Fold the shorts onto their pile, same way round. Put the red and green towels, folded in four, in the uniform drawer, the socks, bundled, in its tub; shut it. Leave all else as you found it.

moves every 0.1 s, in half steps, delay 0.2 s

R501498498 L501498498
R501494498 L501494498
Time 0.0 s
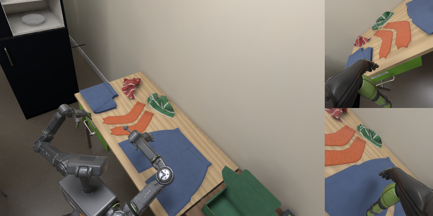C546 R510821466500600500565500576096t515488623i521606624m504606625r487607622l472604602e542777387 L401829508500600499435499424096t515512623i521394624m504394625r487393622l472396602e346834455

R501486498e499486502 L501484498e500488500
R501474498e499474502 L501472498e501476498
R501462498e499462502 L501462498e501464498
R502452496e497456501 L502452496e500456500
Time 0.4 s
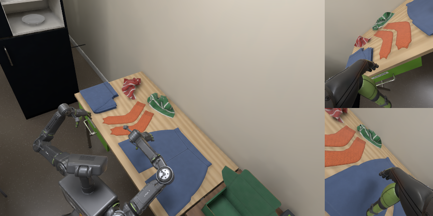C546 R510819466500600500564500576096t515488623i521606624m504606625r487607622l472604602e542776387 L401827508500600499435499424096t515512623i521394624m504394625r487393622l472396602e346832456

R501442498e496452500 L501442498e500450504
R501450498e497456501 L501448498e501454503
R499458497e499458502 L501456498e498460499
R501460498e499460502 L501460498e499462497
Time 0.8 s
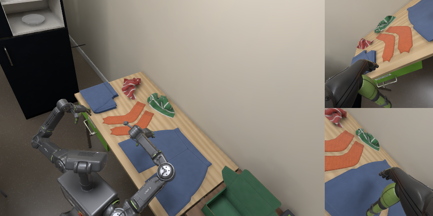C546 R510808466500600500564500576096t515488623i521606624m504606625r487607622l472604602e542766387 L401816508500600499435499424096t515512623i521394624m504394625r487393622l472396602e346822456

R502458496e499458502 L501458498e501462498
R502454496e497456501 L502454496e500458500
R501454498e497458501 L502454496e500458500
R501458498e496460503 L499456497e500460500
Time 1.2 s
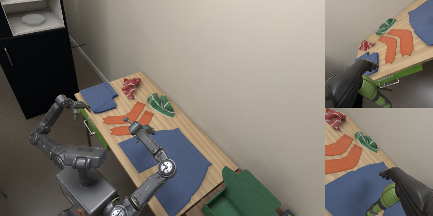C546 R510799466500600500564500576096t515488623i521606624m504606625r487607622l472604602e542757387 L401807508500600499435499424096t515512623i521394624m504394625r487393622l472396602e346813456

R499462497e499462502 L499460497e501464498
R499458497e499460502 L501458498e501462498
R502456496e499458502 L501456498e501460498
R502458496e499456502 L502456496e499460497
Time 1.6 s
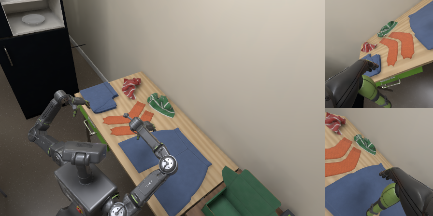C546 R509790466500600500564500576096t515488623i521606624m504606625r487607622l472604602e542748387 L401798508500600499435499424096t515512623i521394624m504394625r487393622l472396602e346804456

R502464496e499460502 L500464496e498464495
R499474497e498470504 L499474497e498474495
R499488497
L502494496
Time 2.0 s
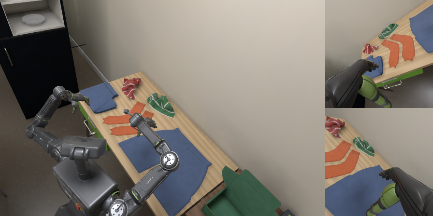C546 R510782466500600500565500576096t515488623i521606624m504606625r487607622l472604602e542739387 L401790508499600499435499424096t515512623i521394624m504394625r487393622l472396602e346795456

hold
hold
hold
L499496497
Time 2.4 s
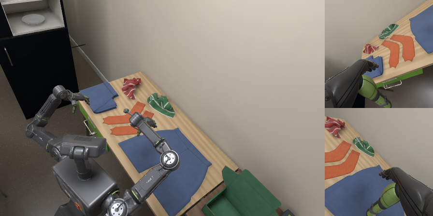C546 R510781467500600500564500576096t515488623i521606624m504606625r487607622l472604602e542737387 L401789508500600499435499424096t515512623i521394624m504394625r487393622l472396602e345794455

B500502498
B500507492
B500513486
B500518480
B500523474
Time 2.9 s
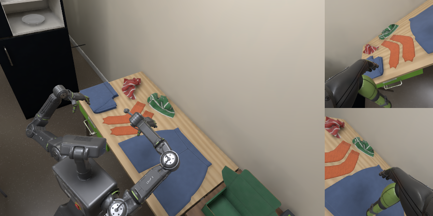C546 R510781466500600500565500576096t515488623i521606624m504606625r487607622l472604602e541737387 L401789509499600499434499425096t515512623i521394624m504394625r487393622l472396602e345794457

B500529467
B500534462
B501538457
B501542453
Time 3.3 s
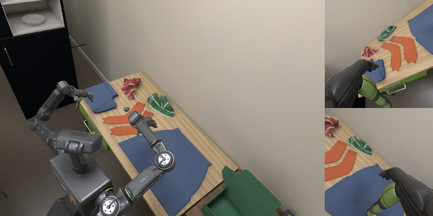C546 R510781467500600500571500570096t515488623i521606624m504606625r487607622l472604602e535737386 L405789518500600499428499430096t515512623i521394624m504394625r487393622l472396602e345794471

B501546448
B502549444
B502552441
B502555439
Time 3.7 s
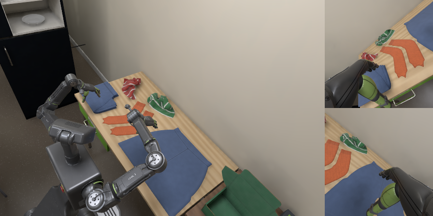C546 R510781469500600500580500559096t515488623i521606624m504606625r487607622l472604602e523737384 L414789534499600499419499441096t515512623i521394624m504394625r487393622l472396602e348794496

B502557436
B503558434
B503559433
B502560433
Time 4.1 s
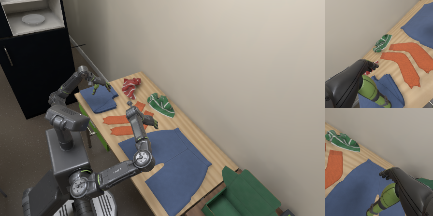C546 R511781471500600500590500543096t515488623i521606624m504606625r487607622l472604602e508737385 L429789553499600500409499458096t515512623i521394624m504394625r487393622l472396602e357794528

B502559433
B503558434
B503557436
B502556438
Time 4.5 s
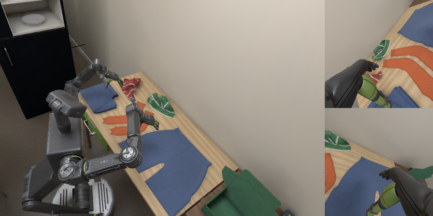C546 R513781473500600500597500524096t515488623i521606624m504606625r487607622l472604602e493737389 L449789570499600500403499477096t515512623i521394624m504394625r487393622l472396602e374794560

B501553440
B501550443
B502547447
B502543452
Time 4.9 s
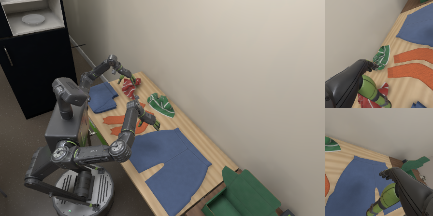C546 R515781474500600500600500505096t515488623i521606624m504606625r487607622l472604602e479737396 L471789582499600500400499496096t515512623i521394624m504394625r487393622l472396602e395793587

B501539456
B500535461
B500530466
B500524472
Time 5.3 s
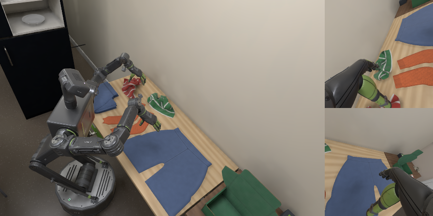C546 R517781475500600500599500489096t515488623i521606624m504606625r487607622l472604602e469737403 L490789589499600500401499512096t515512623i521394624m504394625r487393622l472396602e416793605

B500519478
B500514484
B500509491
hold
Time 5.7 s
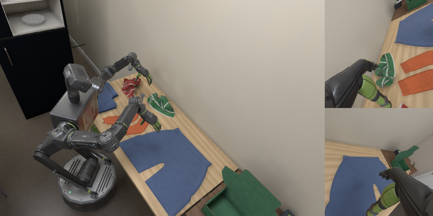C546 R518781475500600500598500481096t515488623i521606624m504606625r487607622l472604602e464737408 L501789591499600500402499520096t515512623i521394624m504394625r487393622l472396602e429793614

hold
hold
hold
hold
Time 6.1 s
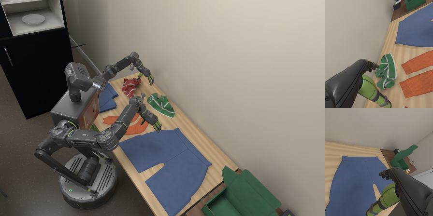C546 R518781476500600500598500479096t515488623i521606624m504606625r487607622l472604602e463737409 L503789591499600500402499522096t515512623i521394624m504394625r487393622l472396602e431793615

hold
hold
Le512514493
Le521522488
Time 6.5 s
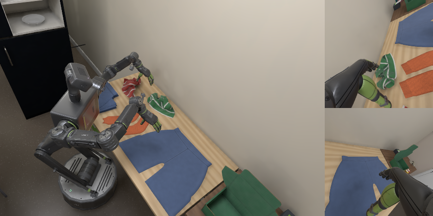C546 R518781476500600500598500479096t515488623i521606624m504606625r487607622l472604602e463737410 L503789591499600500402499522096t515512623i521394624m504394625r487393622l472396602e431794615

Le524522487
Le524520487
R496498498t500505501i500495501m500494500r500494500l500496502 L499498497t500495501i500505501m500506500r500506500l500504502e525522485
R488500501500502500500t500512501i500488501m500488500r500488500l500491505 L508500488503504499500t500489501i500512501m500512500r500512500l500509505e523510489
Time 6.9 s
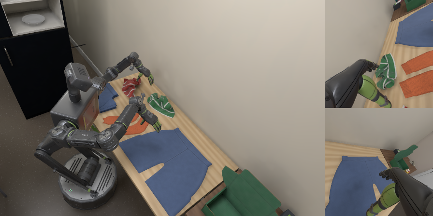C546 R518781475500600500598500479096t515488623i521606624m504606625r487607622l472604602e463737409 L503789591499600500402499522096t515512623i521394624m504394625r487393622l472396602e435797613

R480506504500506500500i500486501m500488500r500488500l500492504 L523502475504506497500t500488501i500514501m500512500r500512500e514494498
R472512507500510500500t500513500i500488500m500488500r500488500l501494503 L538504462504510497500t500487500i500512500m500512500r500512500l501506503e511480505
R467516509500512500500t500512500i500489500m500488500r500488500l501492503 L547508451505514498500t500488500i500511500m500512500r500512500l501508503
R464518510501514498500t500513500i500489500m500488500r500488500l501492503 L551512447506514496500t500488500i500511500m500512500r500512500l501510502
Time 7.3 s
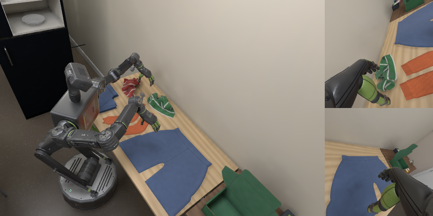C546 R516782476499600500597500477082t515498624i521594626m504596625r488596622l472597606e463737410 L506790589500600501403500524082t515502624i521406626m504404625r487404622l472403606e439799611

R463522509500514500500t500513500i500489500m500488500r500488500l500490502 L553514448505514494500t500487500i500511500m500512500r500512500l500510502
R464522510500512500500t500505500i500499500m500499500r500495500l500492500 L549514452504514495500t500495500i500501500m500501500r500505500l500507500
R468520507500510500500t501516498i500493499m500496499r500495500l500491500 L544512454504512495500t501483498i500507499m500503499r500505500l500507500
R471518504500510500500t500499500i500499500m500499500l500496499 L538512461504510495500t500498500i500503500m500504500l500504500e510442507
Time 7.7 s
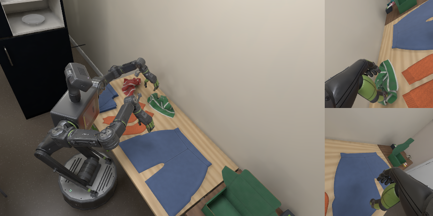C546 R509786478500600500594500467054t515513624i521581626m504582625r488582622l473588610e464737412 L518793578502600506406500535054t515488624i521419626m504418625r488418622l473414609e442789614

R473518505500508500500t501513498i500490499m500494499l500497500 L533512467503510495500t500490498i500508499m500506499l500503500e526488492
R478518505500508500500t499496500i500499500m500497500 L531510468502508496500t499505500i500500501m500503500e540530481
R480516504500508500500t500508499i500495500 L531512466502508496500t500504500i500499500
R473522505500510500500t499494501i500503500 L538518461504512495500
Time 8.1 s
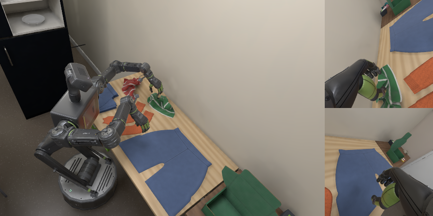C546 R503791480500600500592500460042t515520624i521576625m504578625r488577622l473579609e465737414 L526797570505599509409500542039t515479624i521425625m504423625r488423622l473420609e445779615

R466530506500512500500t500495501 L544522452506514496500
R464534505500514500500i500503500 L547524447506516496500t500501501
R464534505500514500500 L547526447507516494500
R464534505500514500500 L546528449507516494500
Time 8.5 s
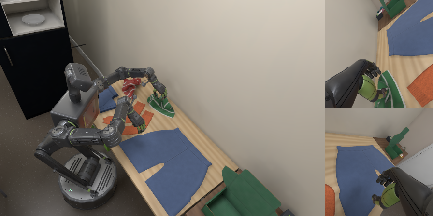C546 R498797481500600500588500453040t515520624i521575625m504576625r488577622l473579609e466739417 L536801562507599512413500550043t515482624i521424625m504424625r488423622l473421609e458789607

R464536505500514500500e507504528 L545530451506516496500
R463538503500514500500e507504528 L545532451506514496500
R465540504500514500500e513526524 L545532451504514495500
R466544502499514502500e516538523 L544534450503514495500
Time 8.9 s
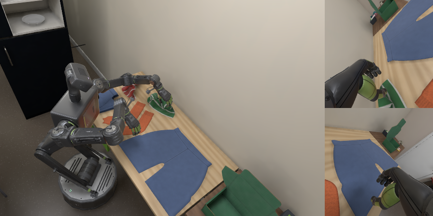C546 R491805483501600500583499444044t515518624i521576625m504576625r488577622l473579609e468741422 L547808551511598515420500561044t515483625i521424625m504424625r488423622l473421609e468795597

R468544503502514501500e517550521 L541538451503512495500
R469546501500514500500e517556515 L539540454503512495500
R467550500500512500500e515556516 L538544456504512495500
R469550501500512500500e513564515 L538546456504512495500
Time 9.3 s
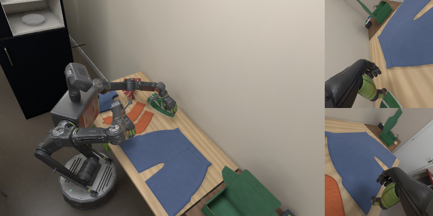C546 R484815483500600500576500435044t515518624i521576625m504576625r488577622l473579609e471748427 L557816541516597517427500568044t515483625i521424625m504424625r488423622l473421609e476799587

R470552499500514500500e510566516 L536546455502514496500
R471554500500514500500e507564519 L536548457502514496500
R472552498500512500500e503572512 L532546460503512495500e507502475
R477542498500510500500e500560509 L526538468503508495500e513512464
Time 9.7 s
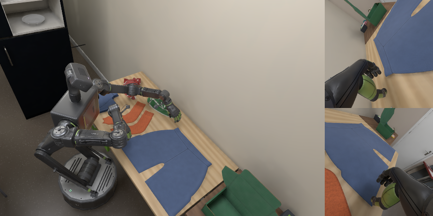C546 R477826484500600500569500428044t515518624i521576625m504576625r488577622l473579609e474762430 L566827531519597517434500575044t515483625i521424625m504424625r488423622l473421609e481802577

R481530498500508500500 L517528477501506498500
R490514498 L506512487501504498500
hold
hold
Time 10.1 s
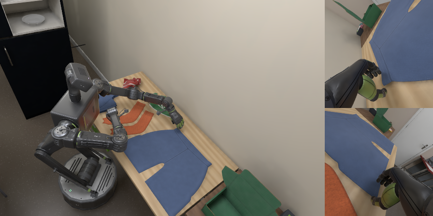C546 R473836484500600500563500422044t515518624i521576625m504576625r488577622l473579609e474774432 L573836524522596517440500580044t515483625i521424625m504424625r488423622l473421609e484804569

hold
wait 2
L497496496
R496496498 L495494496
hold
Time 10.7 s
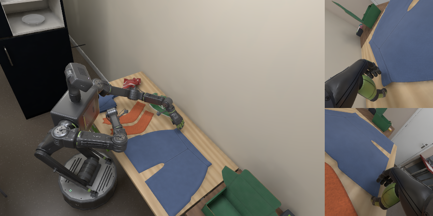C546 R472837483500600500563500422044t515518624i521576625m504576625r488577622l473579609e474774432 L573837524524596518440500580044t515483625i521424625m504424625r488423622l473421609e484804569

hold
hold
R499504497 L498504499499500502500
R500512496e499520493 L501512498498500504500
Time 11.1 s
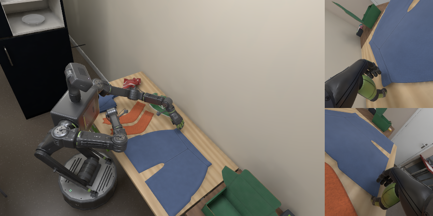C546 R472836483500600500563500422044t515518624i521576625m504576625r488577622l473579609e474774432 L573836523524596518440500580044t515483625i521424625m504424625r488423622l473421609e484804569

R503522495e497532492 L502520496496500503500
R503528495500498500500e497530492 L502524496496500505500
R502524496e497526492 L499522497
R500516496e497522492 L499516497498500504500
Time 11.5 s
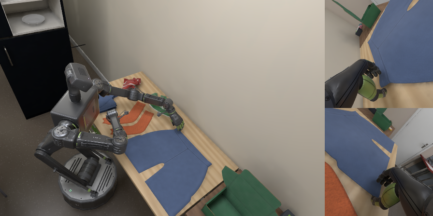C546 R473840483500600500563500422044t515518624i521576625m504576625r488577622l473579609e474778431 L573840523521596516440500580044t515483625i521424625m504424625r488423622l473421609e484805568

R499508497
hold
hold
hold
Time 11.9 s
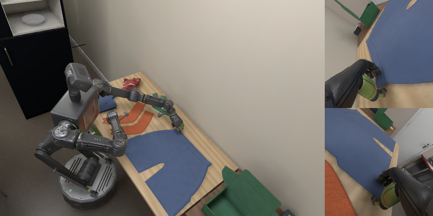C546 R474844482500600500563500423044t515518624i521576625m504576625r488577622l473579609e473782430 L574844523519597514440500580044t515483625i521424625m504424625r488423622l473421609e484806566

L498498499
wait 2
R496502498 L498500499
R496504498 L498502499
R498504499 L498504499
R498504499 L498504499
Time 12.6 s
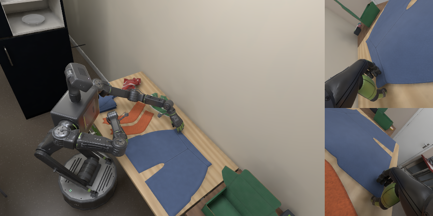C546 R473844482500600500563500423044t515518624i521576625m504576625r488577622l473579609e473782431 L574844523519597514440500580044t515483625i521424625m504424625r488423622l473421609e484806566

R498504499 L498504499
R498504499 L498504499
R496504498 L497504501
R496504498 L499502502
